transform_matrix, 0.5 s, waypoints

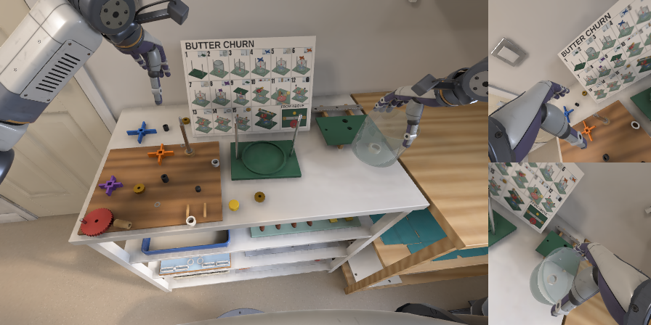R 505 -429 169, 0 0 -100, 100 0 0, 96, tips 15 -18 120, 22 115 119, 4 113 123, -13 108 121, -28 104 102. L 609 136 257, 0 0 -100, -100 0 0, 96, tips 15 12 123, 21 -106 124, 4 -106 125, -13 -107 122, -28 -104 102. Base. Head -6 51. Camera 125 -8 532, 63 -7 -77, -11 -99 0
right matrix: 0.000 1.000 0.001 0.505 1.000 0.000 -0.004 -0.429 -0.004 0.001 -1.000 0.169; gripper: 0.096; thumb: 0.015 -0.018 0.120; index: 0.022 0.115 0.119; middle: 0.004 0.113 0.123; ring: -0.013 0.108 0.121; little: -0.028 0.104 0.102
left matrix: 0.000 -1.000 0.000 0.609 -1.000 0.000 0.000 0.136 0.000 0.000 -1.000 0.257; gripper: 0.096; thumb: 0.015 0.012 0.123; index: 0.021 -0.106 0.124; middle: 0.004 -0.106 0.125; ring: -0.013 -0.107 0.122; little: -0.028 -0.104 0.102
base: 0.000 0.000 0.000
head: -0.108 0.882

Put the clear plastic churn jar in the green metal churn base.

right matrix: -0.001 1.000 0.001 0.522 1.000 0.001 -0.004 -0.337 -0.004 0.001 -1.000 0.272; thumb: 0.011 0.027 0.123; index: 0.019 0.081 0.126; middle: 0.005 0.089 0.125; ring: -0.011 0.097 0.124
left matrix: 0.000 -1.000 0.000 0.610 -1.000 0.000 0.000 0.136 0.000 0.000 -1.000 0.256
